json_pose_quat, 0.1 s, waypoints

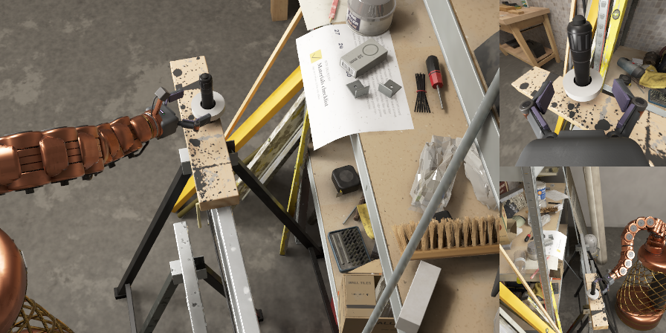R 612 466 975, 80 55 -26, 57 -82 0, 96. Camera 627 -696 2397, 6 56 -83, 99 -12 -1
{"arm": {"position": [0.612, 0.466, 0.975], "rotation": [0.181, -0.758, -0.235, -0.580], "gripper": 0.096}}

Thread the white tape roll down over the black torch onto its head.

{"arm": {"position": [0.578, 0.442, 1.000], "rotation": [0.182, -0.758, -0.237, -0.580]}}
